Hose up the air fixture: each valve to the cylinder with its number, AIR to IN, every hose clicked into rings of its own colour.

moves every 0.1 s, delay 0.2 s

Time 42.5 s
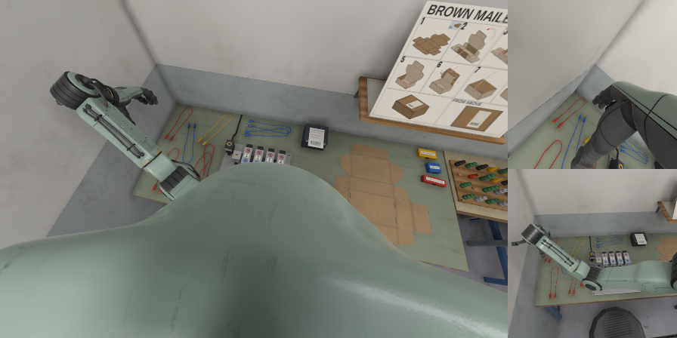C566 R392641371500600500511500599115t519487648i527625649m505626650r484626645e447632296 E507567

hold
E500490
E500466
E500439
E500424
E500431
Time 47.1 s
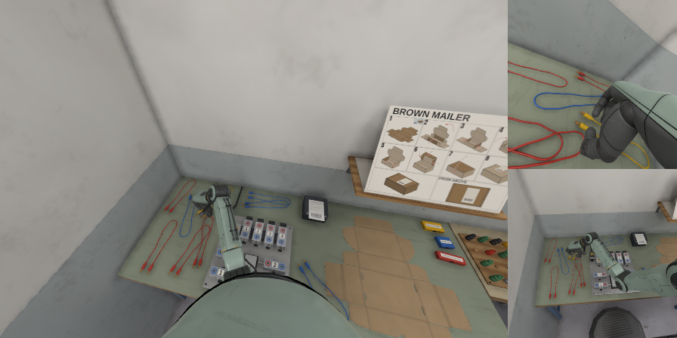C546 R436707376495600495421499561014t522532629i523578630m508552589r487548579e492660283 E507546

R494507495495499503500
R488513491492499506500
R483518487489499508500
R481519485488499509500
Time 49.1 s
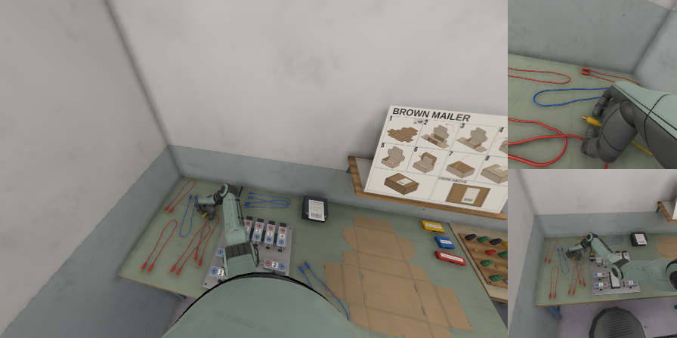C546 R434723379480594472419500558014t522533628i523579630m508552590r487548580e491651299 E507546

Rt499500501
Ri499500501
R501504500t499502500i500498500
R500502500t499505500i500495500
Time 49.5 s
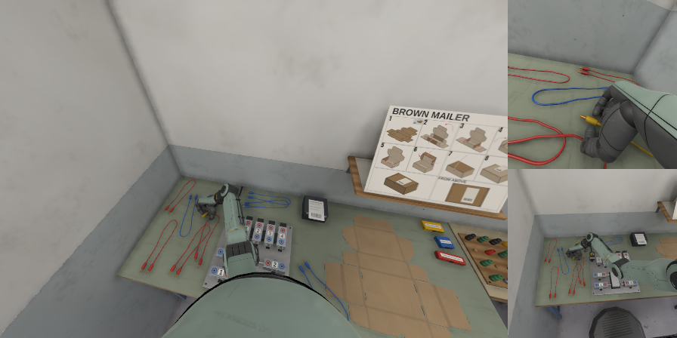C546 R434724379480594473419500558014t523533628i524579630m508552590r487548580e492651300 E507546

R500501500
Ri501495500
R500501499i501495500
Rt500501500i501495500
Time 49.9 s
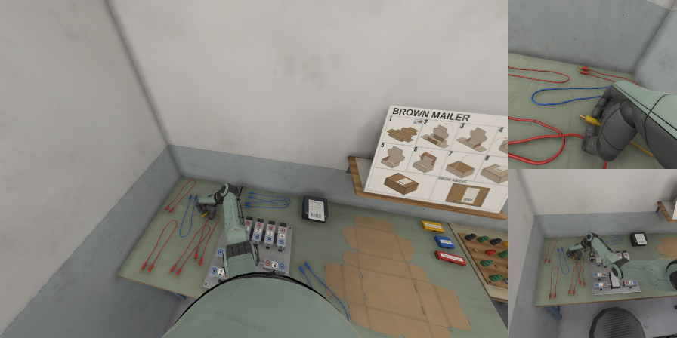C546 R435723379480594472419500558008t523537629i524576631m508552589r487548580e492651300 E507546

Rt499502500i500495500
Rt500503500i500495500
Rt500504500i501495500
Rt500501500i500498499
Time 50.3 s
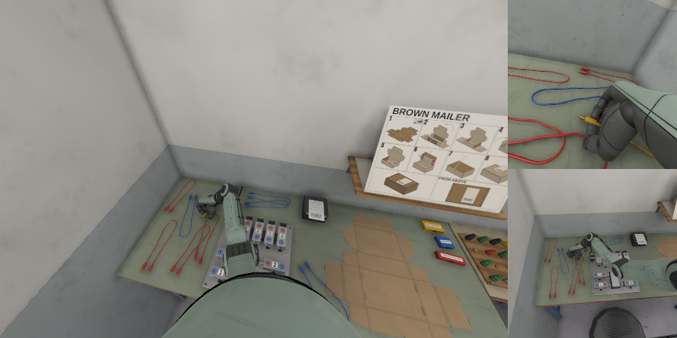C546 R435723379480594472419500558003t522539629i525570631m508552589r487548580e491651300 E507546

Rt500504498i501495497m500500498r500500498
Rt500507497i501492496m500500496r500500496
Rt501508497i502492496
Rm500500496r500500496
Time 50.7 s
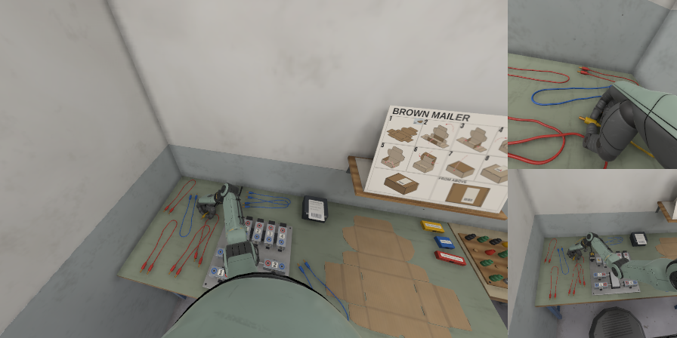C546 R435723379480594472419500559000t522540629i525568631m508552589r487548579e491651300 E507546

Rt501508497i501492496m500500496r500500497
Rm500500496r500500497
Rm500500496r500501497
hold
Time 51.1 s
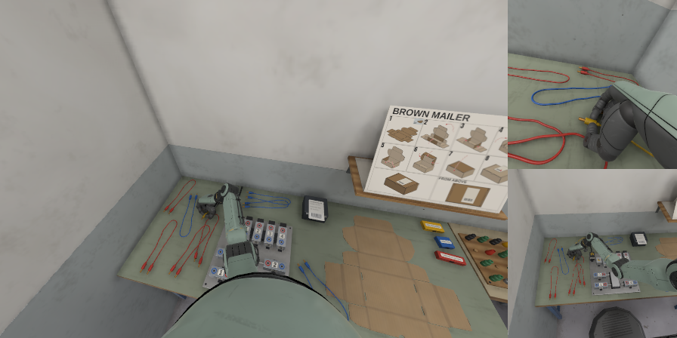C546 R435723379480594472419500559000t522541628i526566631m508552584r487548574e491651300 E507546

Rm500500496r500501497
hold
Rm500501497r500501497
hold
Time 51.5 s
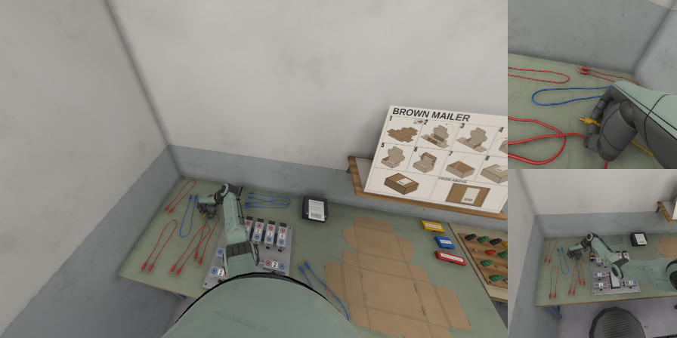C546 R435723379480594472419500559000t522541628i525566631m508553579r487550571e491651300 E507546

hold
Rm500501499r500501499
hold
hold
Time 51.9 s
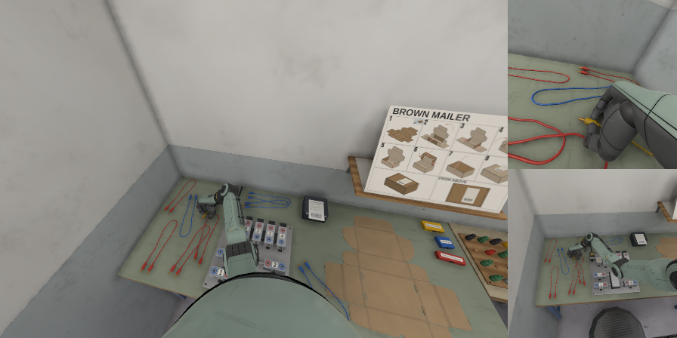C546 R435723379480594472419500559000t522541628i525566631m508553576r487550568e491651300 E507546

R500491500
R500480500501500499500
R503471500504500497500i501493497
R507468498506500495500i502492496
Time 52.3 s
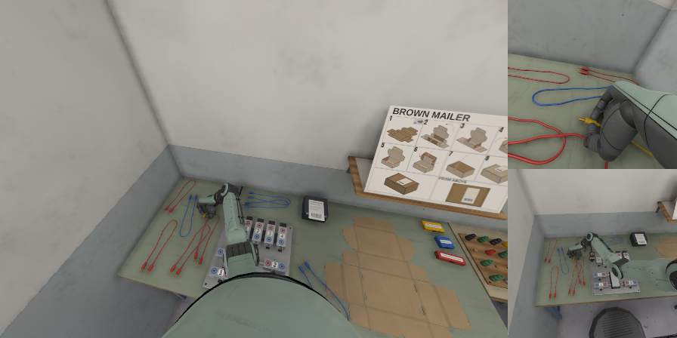C546 R435722379480594472419501558000t522541629i525566631m508554575r487551567e492652299 E507546

R511468497508501493500
R513469497511501491500
R514469497513501490500t502508496
R515467495514501489500
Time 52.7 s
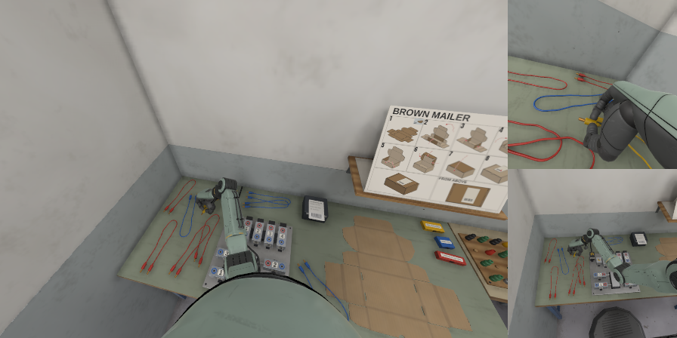C546 R438709379487597481420501560000t522541629i525566631m508554575r487551567e493656292 E507546

R517466494515501488500
R519467493516502487500
R521471491517503486500
R523478490518504484500
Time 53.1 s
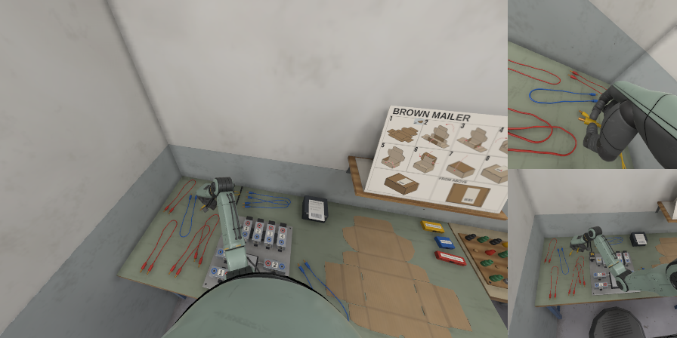C546 R446694378503600503421500561000t522541629i526566631m508554575r487551567e493661282 E507546

R524487489518504483500
R524493488518503483500
R525497488518503483500
R526501488518503483500
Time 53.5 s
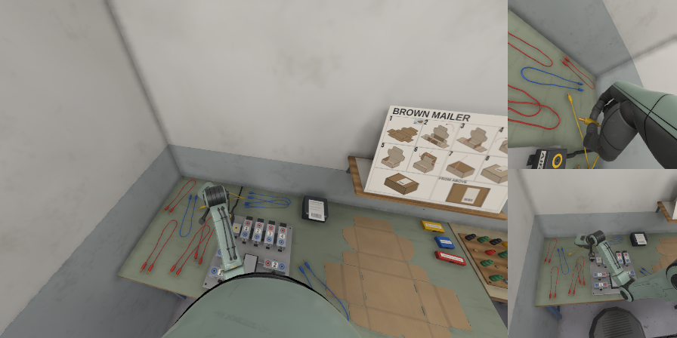C546 R455684375522594526424500565000t522541629i526566631m508554575r487551567e495665269 E507546

R526504488517502483500
R519514491513501487500
R509526496
R502529499502500498500i500493496
